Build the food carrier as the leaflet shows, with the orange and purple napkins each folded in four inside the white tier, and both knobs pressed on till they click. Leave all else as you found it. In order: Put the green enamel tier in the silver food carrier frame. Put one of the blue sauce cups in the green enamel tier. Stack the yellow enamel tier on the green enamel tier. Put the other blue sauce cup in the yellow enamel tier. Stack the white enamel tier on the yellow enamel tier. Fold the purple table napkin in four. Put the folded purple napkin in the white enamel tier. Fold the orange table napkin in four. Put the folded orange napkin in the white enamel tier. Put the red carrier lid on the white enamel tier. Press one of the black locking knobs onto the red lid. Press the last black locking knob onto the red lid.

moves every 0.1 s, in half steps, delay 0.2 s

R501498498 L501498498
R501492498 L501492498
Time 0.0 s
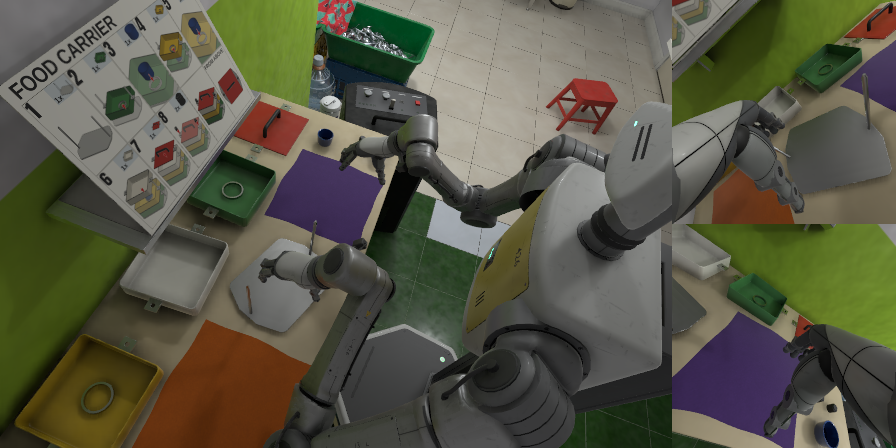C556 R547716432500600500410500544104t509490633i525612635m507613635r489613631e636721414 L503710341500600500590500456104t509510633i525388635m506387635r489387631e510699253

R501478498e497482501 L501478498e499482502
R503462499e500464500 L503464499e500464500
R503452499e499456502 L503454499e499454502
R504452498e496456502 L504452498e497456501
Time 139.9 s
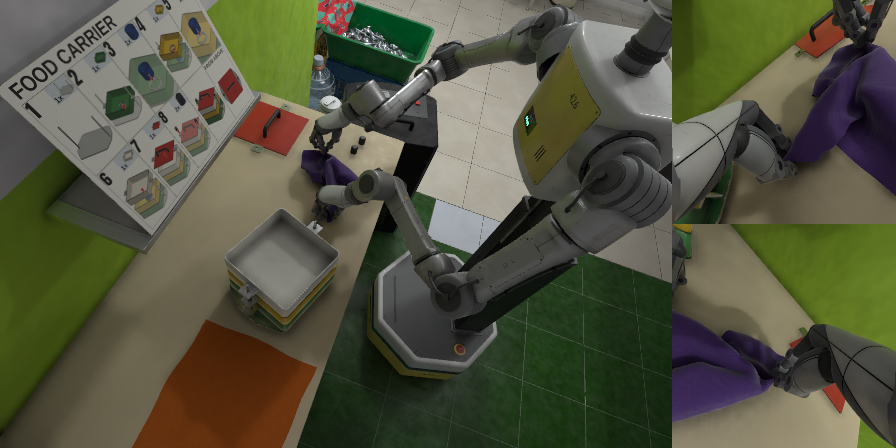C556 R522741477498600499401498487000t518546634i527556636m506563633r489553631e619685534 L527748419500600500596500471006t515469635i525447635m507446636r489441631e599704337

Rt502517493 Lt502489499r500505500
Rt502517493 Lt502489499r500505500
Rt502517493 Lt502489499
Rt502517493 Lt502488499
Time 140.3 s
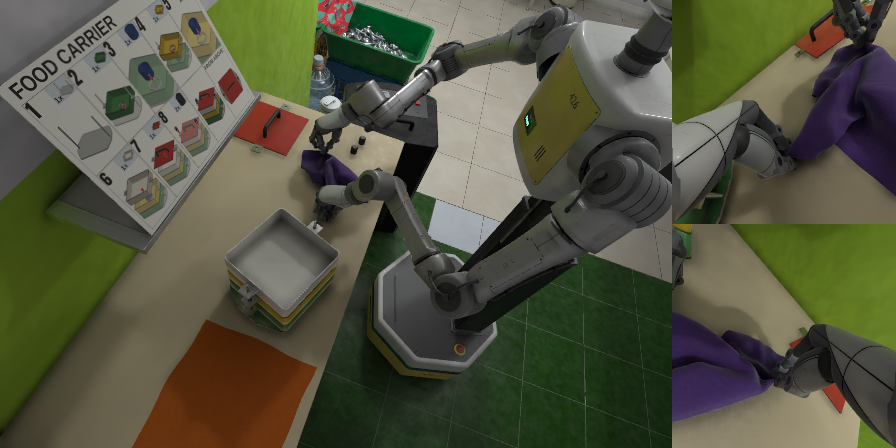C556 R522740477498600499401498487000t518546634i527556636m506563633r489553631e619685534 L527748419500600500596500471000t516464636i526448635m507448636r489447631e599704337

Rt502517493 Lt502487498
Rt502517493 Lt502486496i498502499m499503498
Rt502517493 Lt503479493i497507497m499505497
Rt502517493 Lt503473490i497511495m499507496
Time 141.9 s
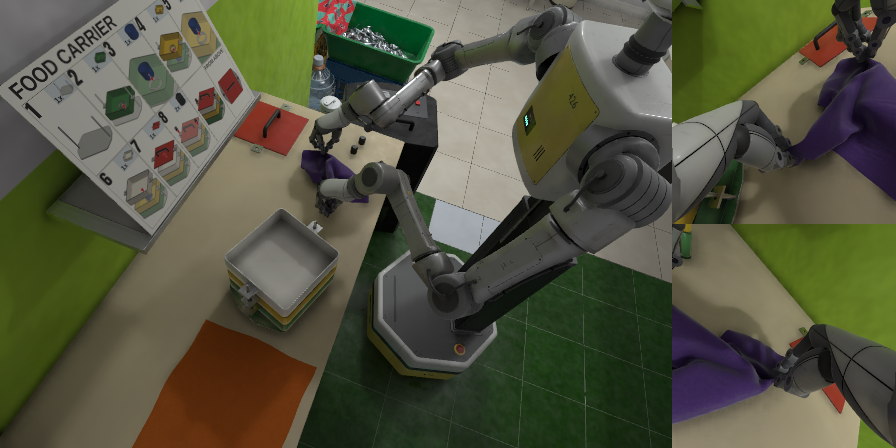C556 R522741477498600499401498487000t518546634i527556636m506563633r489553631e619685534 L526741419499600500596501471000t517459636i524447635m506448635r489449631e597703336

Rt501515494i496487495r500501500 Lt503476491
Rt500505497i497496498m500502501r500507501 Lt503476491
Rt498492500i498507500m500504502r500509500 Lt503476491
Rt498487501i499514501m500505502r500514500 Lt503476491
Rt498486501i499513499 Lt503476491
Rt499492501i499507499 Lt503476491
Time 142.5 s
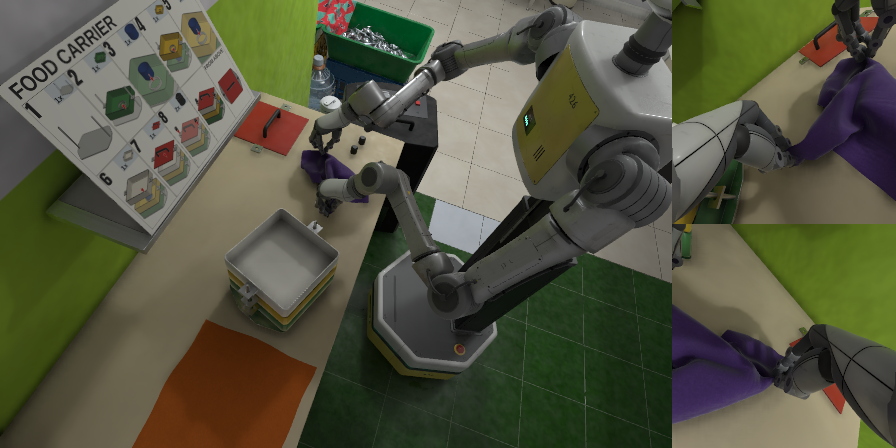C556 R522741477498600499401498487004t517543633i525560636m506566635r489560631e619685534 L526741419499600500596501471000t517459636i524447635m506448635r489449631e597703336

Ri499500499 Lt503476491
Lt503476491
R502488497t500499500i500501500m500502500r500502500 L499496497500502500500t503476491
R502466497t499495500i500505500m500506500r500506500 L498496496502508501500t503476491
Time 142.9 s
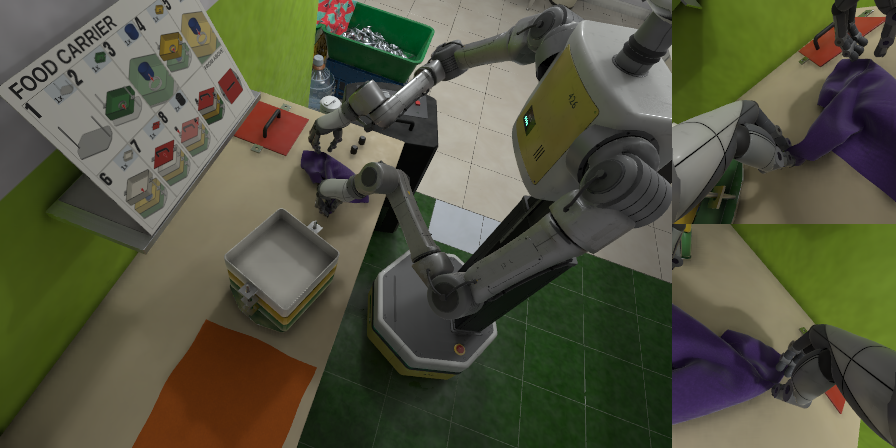C556 R522741477498600499401498487021t515532635i524569636m506569636r489569631e619685534 L526741419499600500596501471000t517459636i524447635m506448635r489449631e597703336

R509450489t499492500i500509500m500509500r500509500 L497494494501512503500t503476491
R521448471501502498500t499491500i500509500m500509500r500509500 L493492492501516503500t503476491
R536458454501506498500e490504490 L492492493503518502500t503476491
R546478436501506498500e496522475 L494492494503516502500t503476491
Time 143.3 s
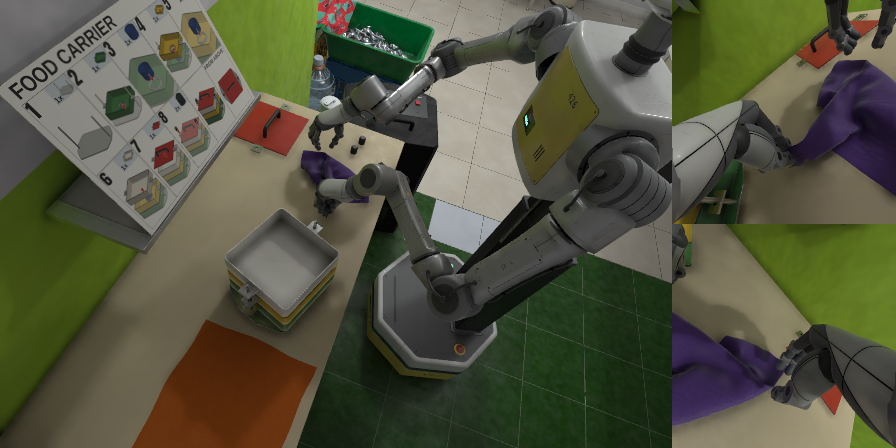C556 R523733475498600499401498487033t514526635i524575636m506576636r489576631e618683535 L526740418498600500594502465000t517459636i524447635m506448635r489449631e595702333

R554494427501506498500e501536462 L497494494501514503500t503476491
R556498423500508500500e503540455 L497494494501514503500t503476491
R556498423500508500500 L496494495502514501500t503476491
R555498425501506498500 L496494495502512501500t503476491
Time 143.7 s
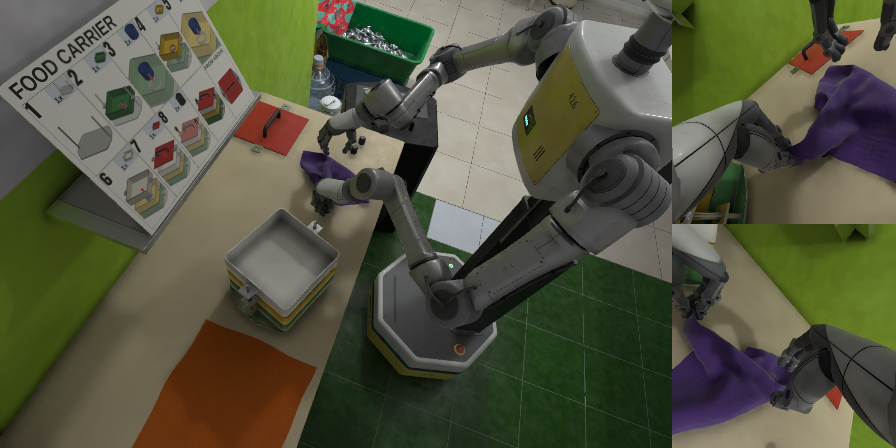C556 R533729461499600500400498492042t514522635i525579636m506580636r489580631e618690528 L524739417496600501589504454000t517459636i524447635m506448635r489449631e593699328

R553504429501506498500 L496494495502512501500t503476491
R548516433501506498500 L498496496502510501500t503476491
R542530443 L499498497502506501500t503476491
R534542457 L499498497500504500500t503476491
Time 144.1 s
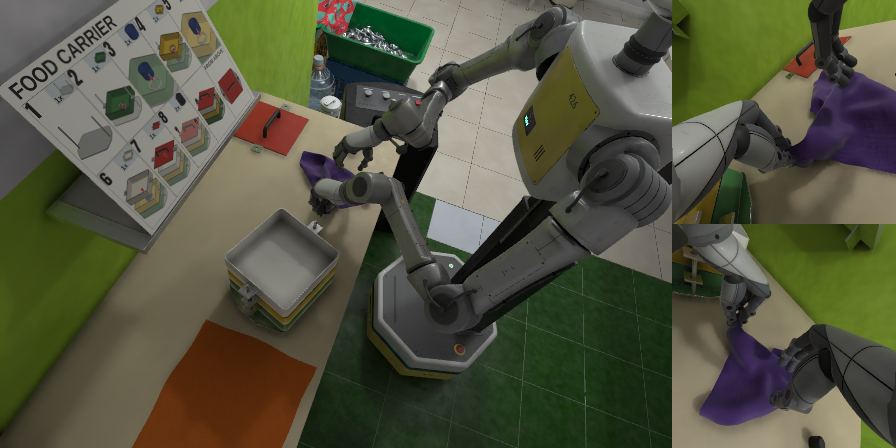C556 R545730445499600500400499498042t514522635i525579636m506580636r489580631e620699516 L522738416496600503584505445000t517459636i524447635m506448635r489449631e591697325

R524542470e514516480 Lt503476491
R515532481e509508489 Lt503476491
R509518489e504504493 Lt503476491
Re501502498 Lt503476491
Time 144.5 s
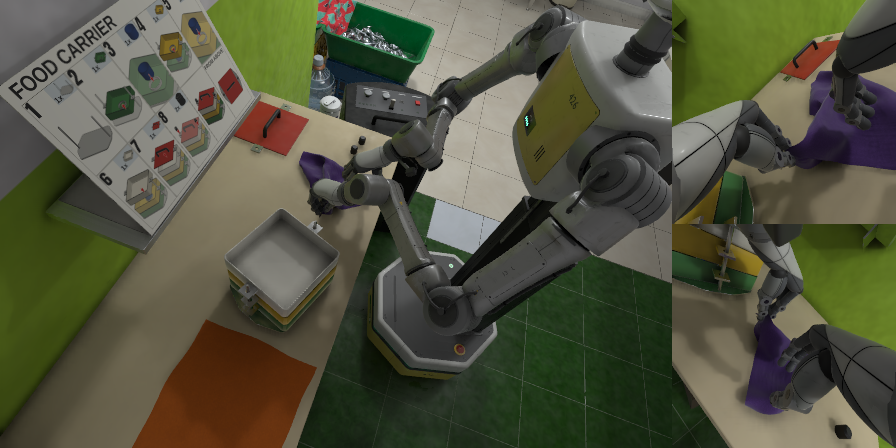C556 R551738437499600501400499499042t514522635i525579636m506580636r489580631e624703510 L522738416496600503582505443000t517459636i524447635m506448635r489449631e590696325

R503500499 Lt503476491
Lt503476491
Lt503476491
Lt503476491
Lt503476491
R502498501 L502498501t503476491
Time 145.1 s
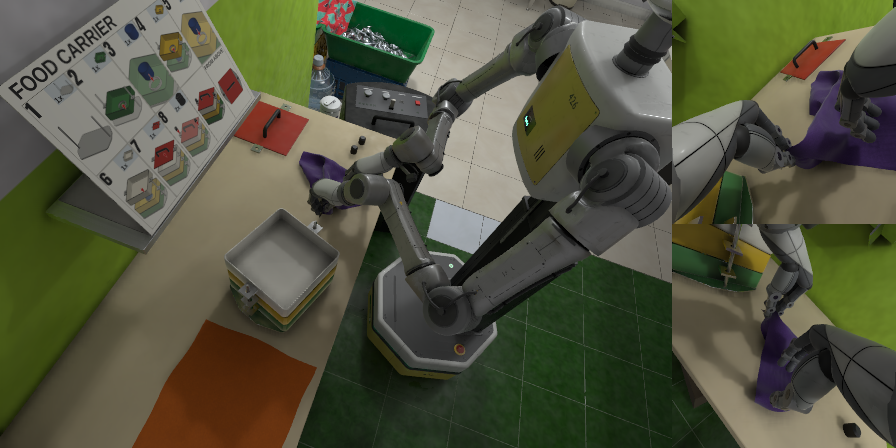C556 R551740436499600500400499498042t514522635i525579636m506580636r489580631e624703510 L522738416496600503582505443000t517459636i524447635m506448635r489449631e590696325

Lt503476491
R502500501 Lt503476491
Lt503476491
Lt503476491
Lt503476491
R502504492499496502500 Lt503476491
R505514484499490502500 Lt503476491
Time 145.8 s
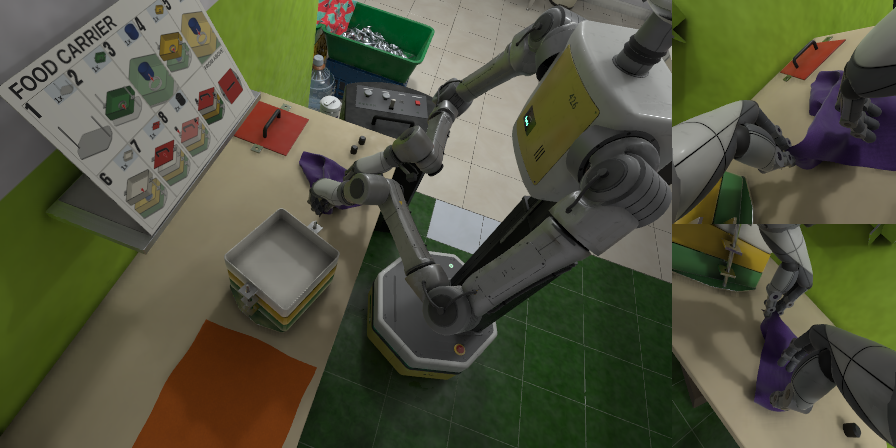C556 R551740436499600500400499498042t514522635i525579636m506580636r489580631e624703510 L522738416496600503582505444000t517459636i524447635m506448635r489449631e590696325

R505526487498490499500 Lt503476491
R502534492 Lt503476491
R502532497499498502500 Lt503476491
R503524499 Lt503476491
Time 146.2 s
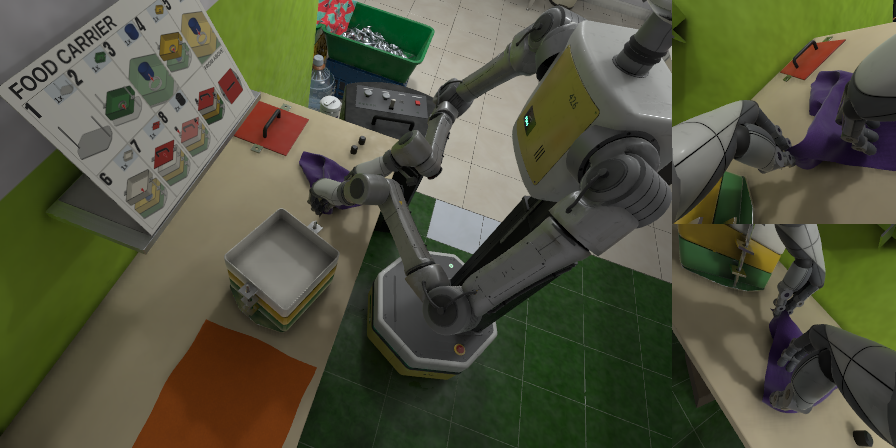C556 R552746433500600500400500493042t514522635i525579636m506580636r489580631e625703510 L522738416496600503582505444000t517459636i524447635m506448635r489449631e590696325

R504514500500500500500 Lt503476491
Lt503476491
Rt500499500 Lt503476491
Lt503476491
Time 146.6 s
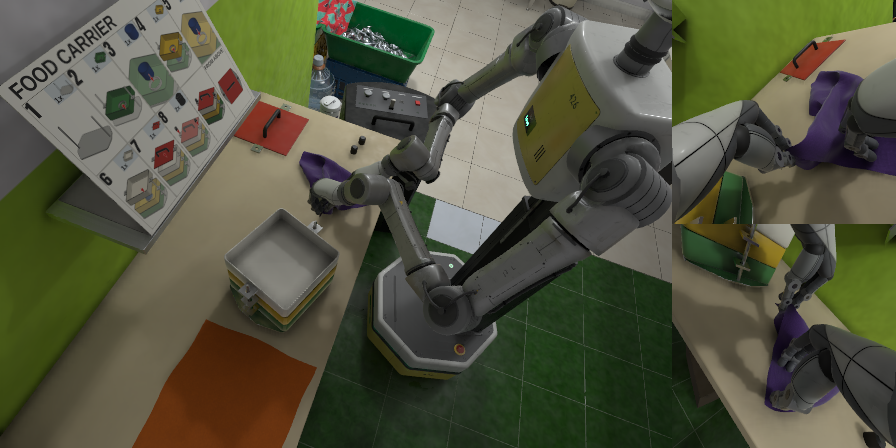C556 R552748433499600499400499492041t514523634i525579636m506580636r489580631e626704510 L522738416496600503582505444000t517459636i524447635m506448635r489449631e590696325

Rt500502500i500499500m500499500 Lt503476491
Rt501505500i500495500m500496500r500496500 Lt503476491
Ri500494500m500495500r500495500 Lt503476491
Rt501505500i500494500m500495500r500495500 Lt503476491
Rt501505500i500494500m500495500r500495500 Lt503476491
Ri500494500m500495500r500495500 Lt503476491
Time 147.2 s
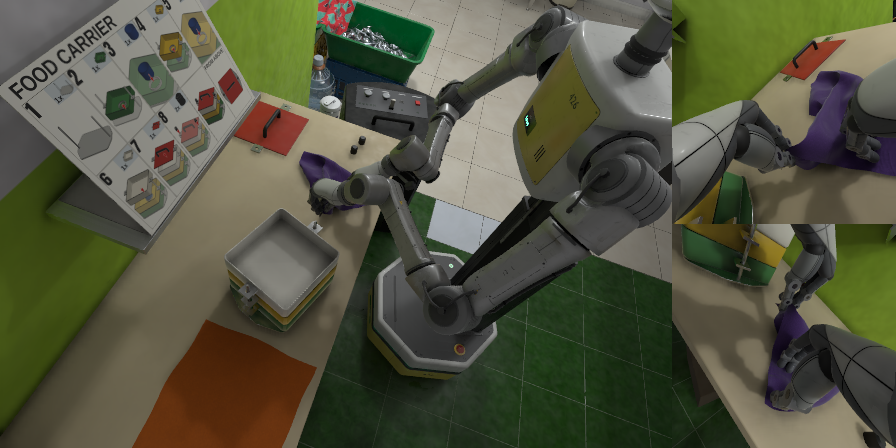C556 R552748433500600499400500492034t514525634i525574636m506575636r489576631e626704510 L522738416496600503582505443000t517459636i524447635m506448635r489449631e590696325

Rt501505500i500494500m500495500r500495500 Lt503476491
R502506501t501505500i500494500m500494500r500495500 Lt503476491
Rt501506500i500494500m500494500r500495500 Lt503476491
Rt501506500i500493500m500494500r500495500 Lt503476491
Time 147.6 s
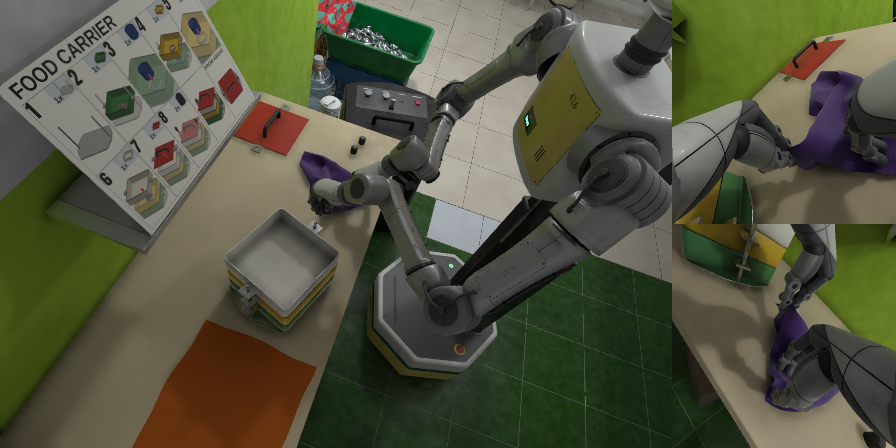C556 R552748433500600499400500492025t515527634i525568636m506569636r489570631e626704510 L522738416496600503582505444000t517459636i524447635m506448635r489449631e590696325

Rt501506500i500493500m500494500r500495500 Lt503476491
Rt501506500i500493500m500494500r500495500 Lt503476491
Rt501506500i500493500m500494500r500495500 Lt503476491
Rt501507500i500492499m500494500r500495500 Lt503476491
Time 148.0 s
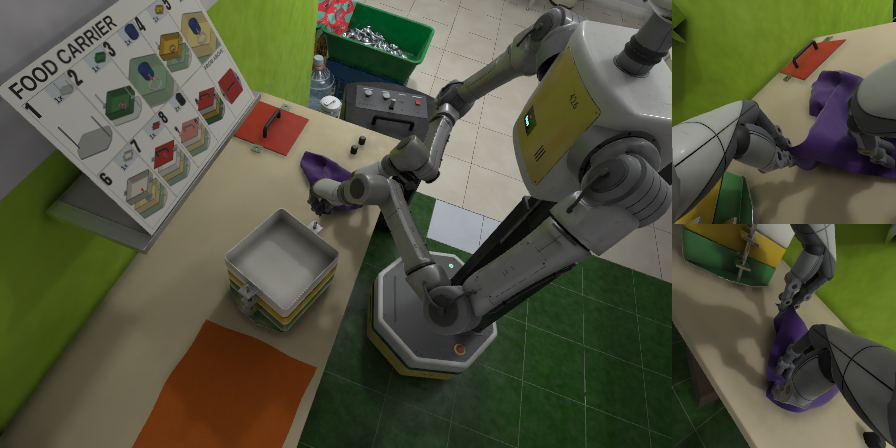C556 R552748433499600499400499492013t516532635i525560636m506562636r489564631e626704510 L522738416496600503582505444000t517459636i524447635m506448635r489449631e590696325

Rt501507499i500493498m500494499r500494500 Lt503476491
Rt500503499m500494499r500494500 Lt503476491
Rt501506498i499497499m500498499r500494500 Lt503476491
Rt501513497i498494498m500497499r500495500 Lt503476491
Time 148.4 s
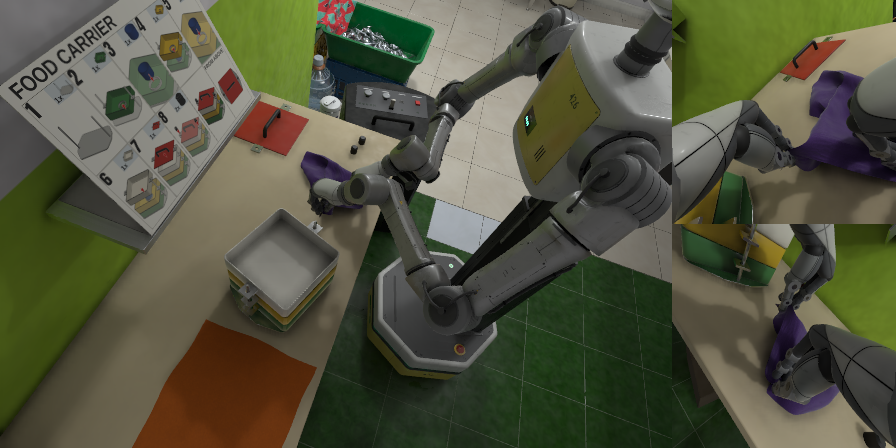C556 R552748433499600499400499492002t516536635i526554636m506556636r489557632e626704510 L522738416496600503582505443000t517459636i524447635m506448635r489449631e590696325

Rt502519495i497491497m500497498 Lt503476491
Rt502519494i497490496m500496498 Lt503476491
Rt501515494m500495497 Lt503476491
R502496501t501515494i498491496m500496498e493496505 Lt503476491
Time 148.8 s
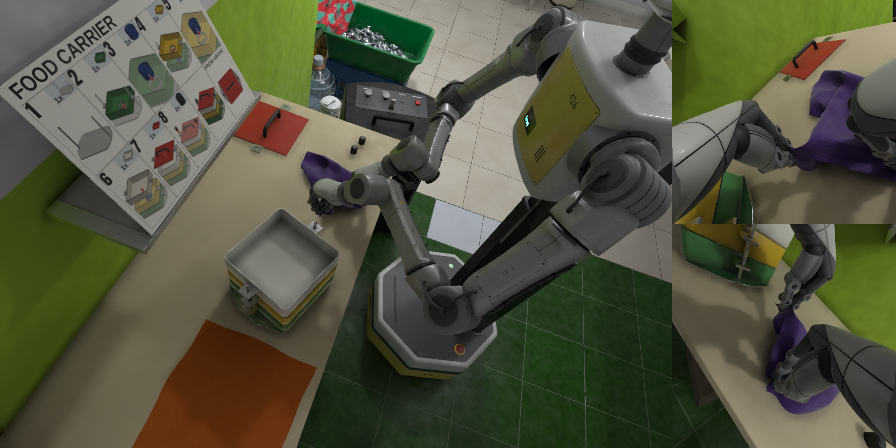C556 R552748433499600499400499492000t517543634i524551635m506553635r489552632e626704510 L522738416496600503582505444000t517459636i524447635m506448635r489449631e590696325

R502482501t501515495 Lt503476491
R502468501t501514495 Lt503476491
R503460499t501514495 Lt503476491
R503464499t501513495 Lt503476491
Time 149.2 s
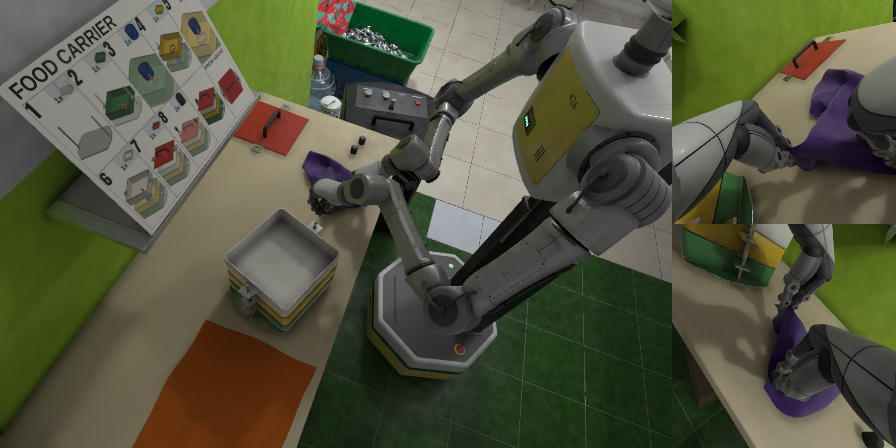C556 R552746434499600499400499492000t518545633i526552635m507551634r489551632e625703511 L522738416496600503582505444000t517459636i524447635m506448635r489449631e590696325

R503474499t501513495 Lt503476491
R501484498t501513495 Lt503476491
Rt501513494i497493496m499499499r500504500 Lt503476491
Rt501513494 Lt503476491
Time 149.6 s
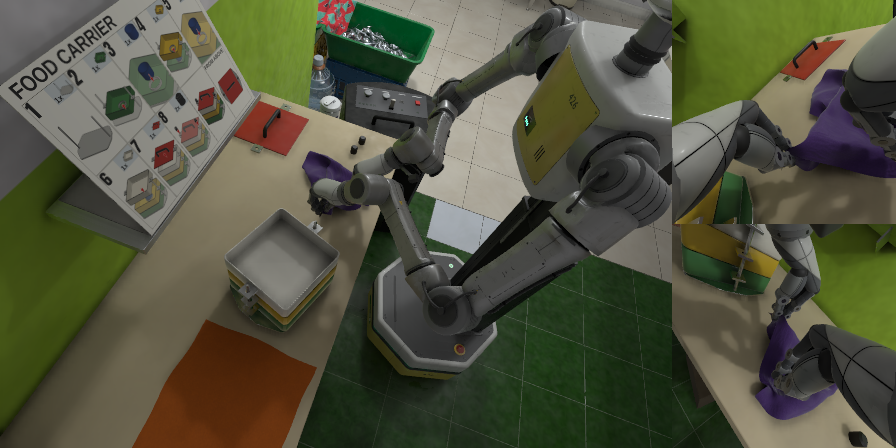C556 R552740433499600499400499492000t518545633i526552635m507551634r489551632e623703510 L522738416496600503582505444000t517459636i524447635m506448635r489449631e590696325

R502500501t500509497i498495498m499500500 Lt503476491
Rt500498500i499499499m500502501 Lt503476491
Ri499499499 Lt503476491
R502500501500502500500t500498500i500499500m501502501r500501500 Lt503476491
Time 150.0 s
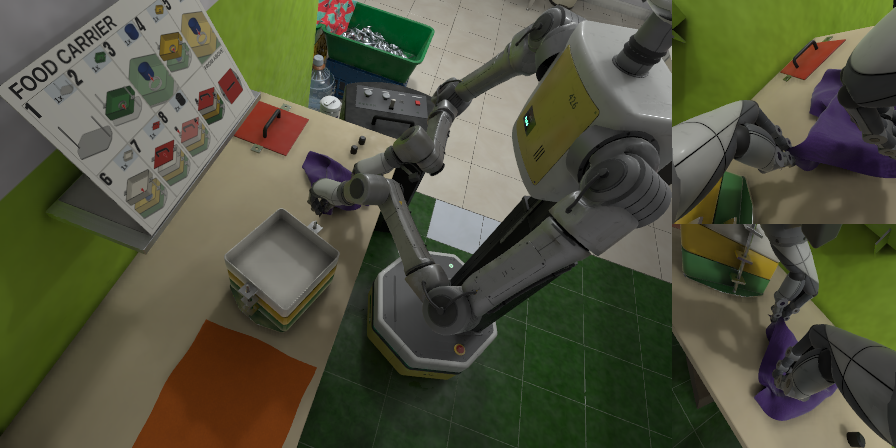C556 R552739433499600499400499492000t518545633i525555635m506552634r489555632e623703510 L522738416496600503582505444000t517459636i524447635m506448635r489449631e590696325

R502500504500506500500t499493501i501507502m501509502r500508500 Lt503476491
R504500505500512500500t497483502i502518502m501515502r500516500 Lt503476491
R503500506500514500500t496478501i501524500m500525501r500520500 Lt503476491
R502502508502514501500i500522499m500519499r500514500e502504492 Lt503476491
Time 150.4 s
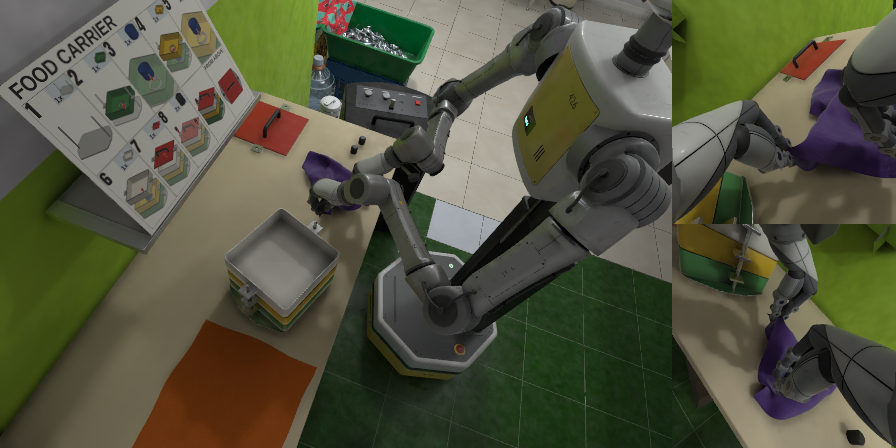C556 R552740434499600499400499496002t517540633i526558636m507558635r489560632e624704509 L522738416496600503582505444000t517459636i524447635m506448635r489449631e590696325

R503502506502514501500i498510498m500513499r500511500 Lt503476491
R503502506500514500500t500498500 Lt503476491
R503502506500514500500 Lt503476491
R503502506500514500500 Lt503476491
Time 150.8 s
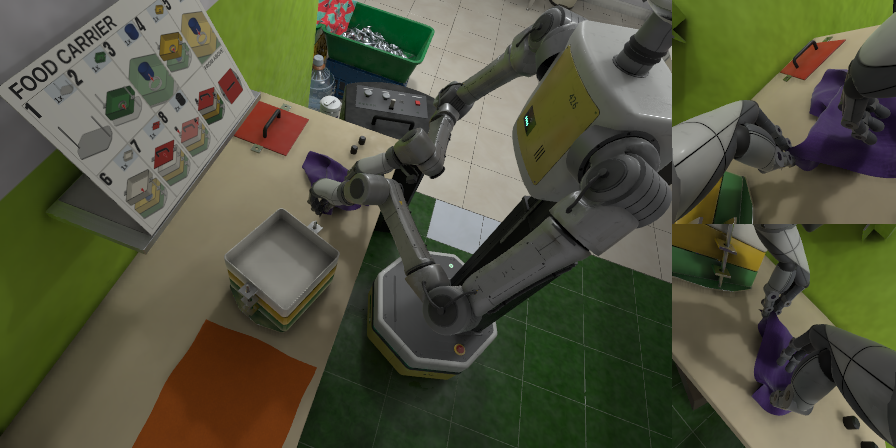C556 R552740436499600500400499507044t514521634i525581635m507580635r489579632e626705507 L522738416496600503582505444000t517459636i524447635m506448635r489449631e590696325

R503500506500512500500 Lt503476491
R502500504502510501500 Lt503476491
Lt503476491
R502500501 Lt503476491
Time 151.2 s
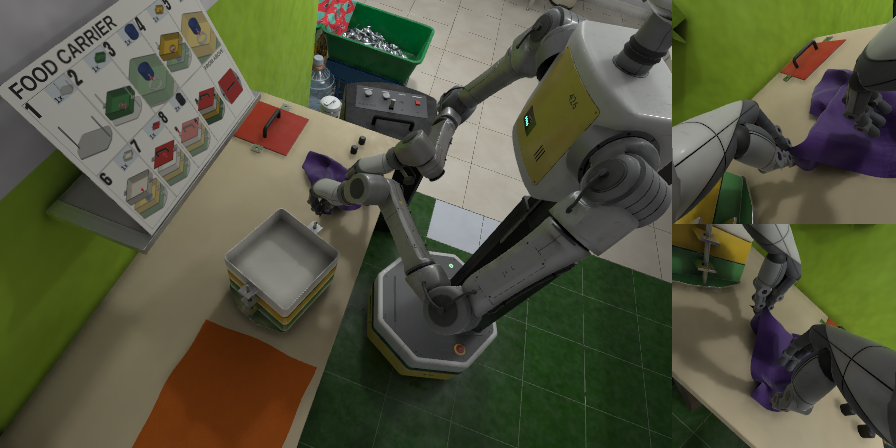C556 R553741437499600500401499517043t514521634i525580635m507581635r489581632e628707505 L522738416496600503582505443000t517459636i524447635m506448635r489449631e590696325

Lt503476491
Lt503476491
Lt503476491
Lt503476491
R503500499 Lt503476491
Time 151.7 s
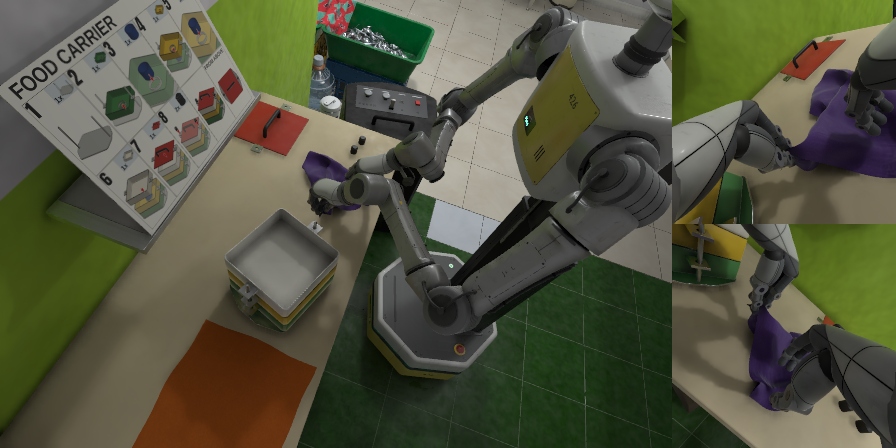C556 R553741437499600500402499518043t514521634i525580635m507581635r489581632e628707504 L522738416496600503582505443000t517459636i524447635m506448635r489449631e590696325

R503512499 Lt503476491
R503524499 Lt503476491
R502528501498500499500 Lt503476491
R500528500 Lt503476491
R502522501e497498501 Lt503476491
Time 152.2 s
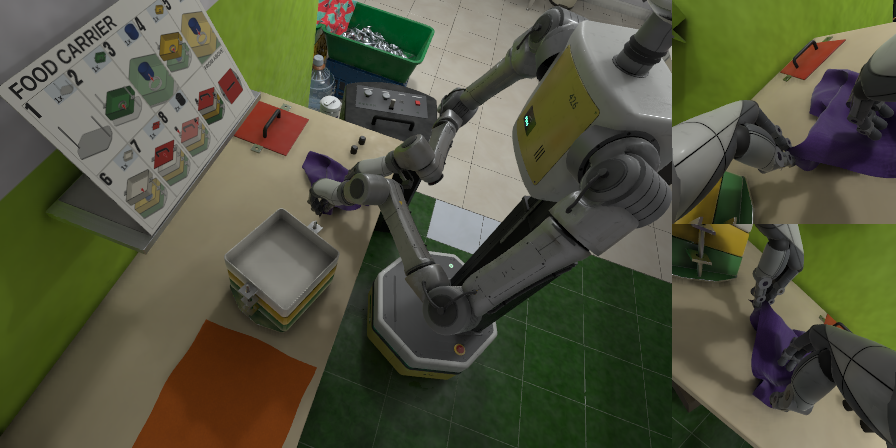C556 R553745437499600500402499518043t514521634i525580635m507581635r489581632e629707504 L522738416496600503582505444000t517459636i524447635m506448635r489449631e590696325

R503514499500500500500 Lt503476491
Lt503476491
R503506499 Lt503476491
Lt503476491
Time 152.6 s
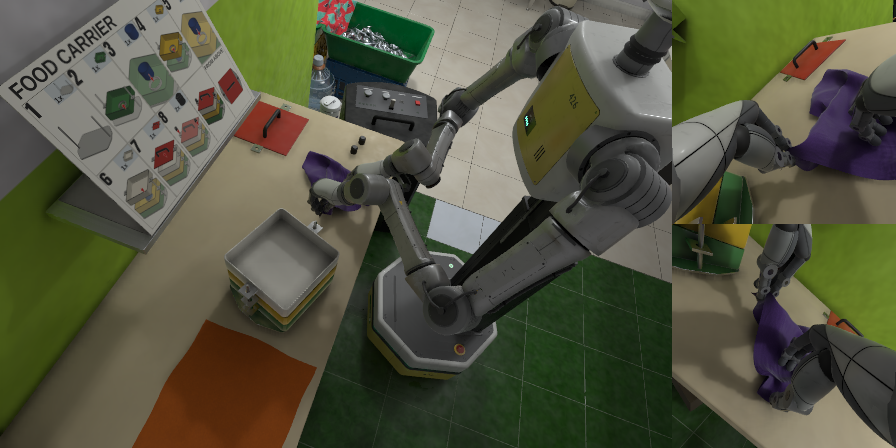C556 R553748437500600500402500518043t514521634i525580635m507581635r489581632e629707505 L522738416496600503582505444000t517459636i524447635m506448635r489449631e590696325

Lt503476491
Rt500499500 Lt503476491
Lt503476491
R503506499500500500500t500503500i500499500m500498500r500497500 Lt503476491
Rt501505500i500496500m500496500r500494500 Lt503476491
Lt503476491
Ri500496500m500496500r500494500 Lt503476491
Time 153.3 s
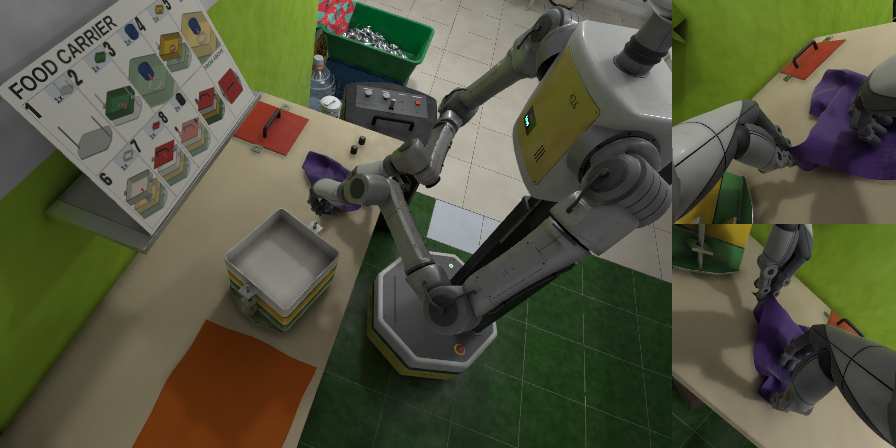C556 R553749437500600499402500518041t514522634i525579635m507579635r489578632e629707505 L522738416496600503582505443000t517459636i524447635m506448635r489449631e590696325

R502506501t501504500i500496500m500496500r500494500 Lt503476491
Rt501504500m500496500r500494500 Lt503476491
Ri500496500m500496500r500494500 Lt503476491
Rt501505500i500496500m500496500r500494500 Lt503476491
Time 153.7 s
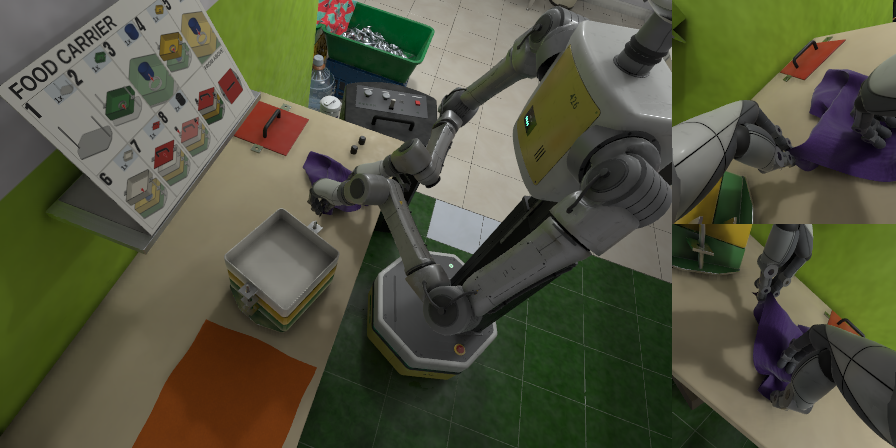C556 R553749437501600499402501518034t514524634i525574635m507574635r489570632e629707505 L522738416496600503582505444000t517459636i524447635m506448635r489449631e590696325

Rt501505500m500496500r500494500 Lt503476491
Rt501505500i500496500m500496500r500494500 Lt503476491
Rt501506500i500496500m500496500r500494499 Lt503476491
Rt501506500i500496500m500496500r500494499 Lt503476491
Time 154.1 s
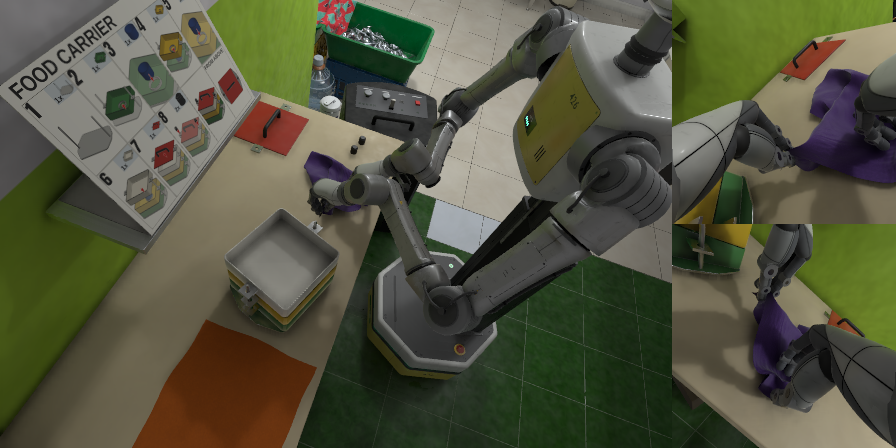C556 R553748437501600499402501518028t515526634i525570635m507569635r489563632e629707505 L522738416496600503582505444000t517459636i524447635m506448635r489449631e590696325

Rt501506500i500496500m500496500r500494500 Lt503476491
Rt501506500i500496500m500496500 Lt503476491
Rt501507500i500496500m500496500r500495500 Lt503476491
Rt501507500i500495500m500496500r500495500 Lt503476491
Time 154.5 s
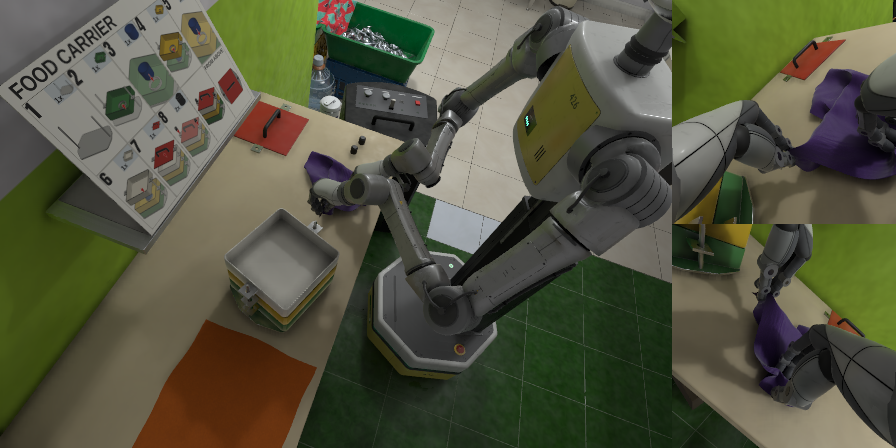C556 R553748437501600499402501518019t515530635i525565635m507564635r489556632e629707505 L522738416496600503582505443000t517459636i524447635m506448635r489449631e590696325

Rt501507500i500495500m500496500 Lt503476491
Rt500501499i500495500m500495500 Lt503476491
Ri500495500m500495500 Lt503476491
Ri500494500m500495500 Lt503476491
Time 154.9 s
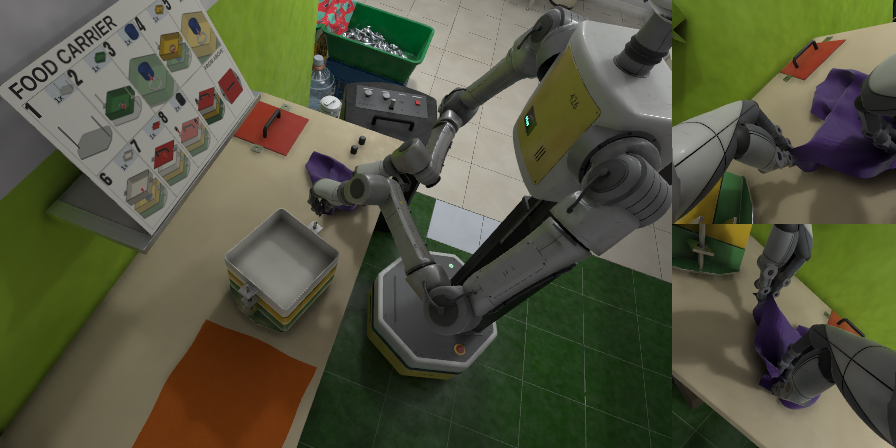C556 R553748437501600499402501518010t516534635i525560636m507560635r489552632e629707505 L522738416496600503582505444000t517459636i524447635m506448635r489449631e590696325

Ri500494500m500495500 Lt503476491
Ri500494499m500495500 Lt503476491
Rt500503500i500498499m500499500 Lt503476491
Rt501510498i499496498m499498499 Lt503476491
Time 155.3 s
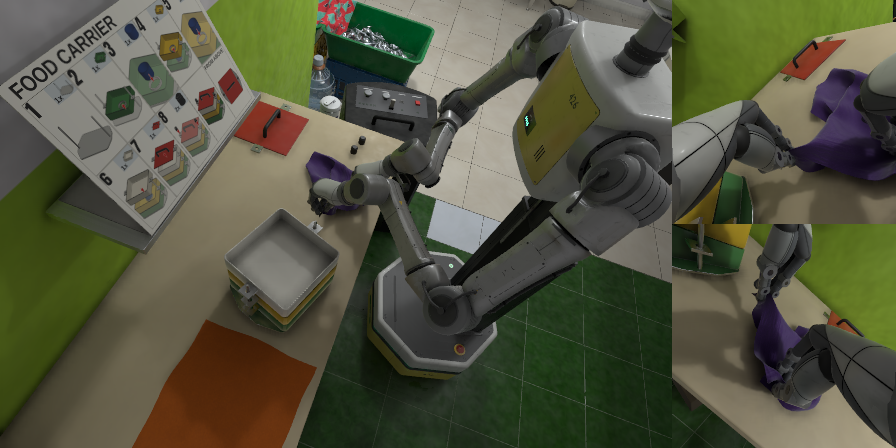C556 R552748437500600499402500518004t516533634i525552635m507553635r489551632e629707505 L522738416496600503582505443000t517459636i524447635m506448635r489449631e590696325

Rt502517496i498493497m499497498 Lt503476491
Rt502520494i498492496m499495497 Lt503476491
Rt502519495 Lt503476491
Rt502519494 Lt503476491
R502502501t502519494i497492497m500494498 Lt503476491
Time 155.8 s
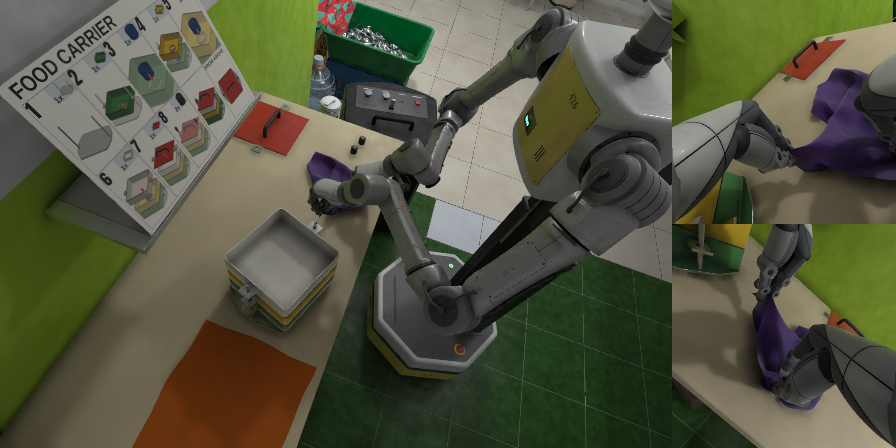C556 R552748437500600499402500518001t516536634i525551634m506554635r489551632e629707505 L522738416496600503582505443000t517459636i524447635m506448635r489449631e590696325

R502490501t502519494 Lt503476491
R504476500t502519494 Lt503476491
R504464500t502519494i498491496 Lt503476491
R503460499t502519494 Lt503476491
R500468500t502519494m500493496 Lt503476491
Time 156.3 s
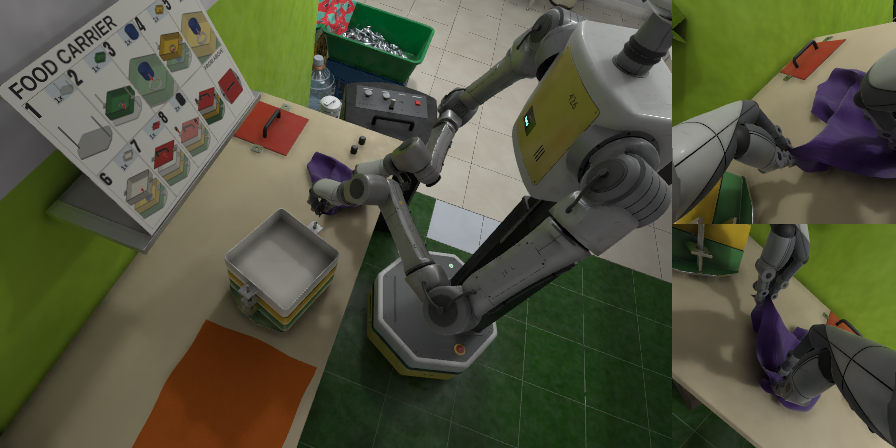C556 R553744437500600499402500518000t516536634i524551635m506554636r489551632e629707505 L522738416496600503582505444000t517459636i524447635m506448635r489449631e590696325

R500480500t502520494 Lt503476491
R503490499t502520494 Lt503476491
R503496499t502520494e490496501 Lt503476491
Rt502520494 Lt503476491
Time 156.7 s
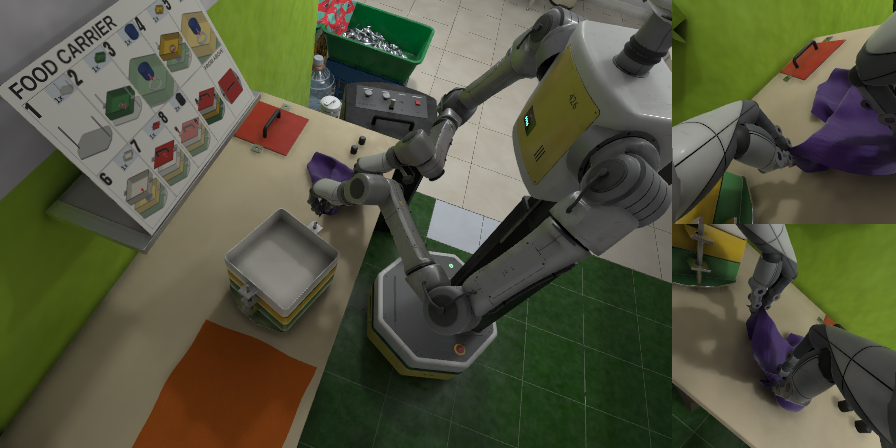C556 R552739437500600499402500518000t516536634i525550634m508555636r489551632e628707504 L522738416496600503582505444000t517459636i524447635m506448635r489449631e590696325

Rt502520494 Lt503476491
R502494501t502520493m498492496 L502494501t503476491
R499472506502504501500t502520493 L499472502499504502500t503476491
R497450510501508503500t502520493 L495450501501506503500t503476491
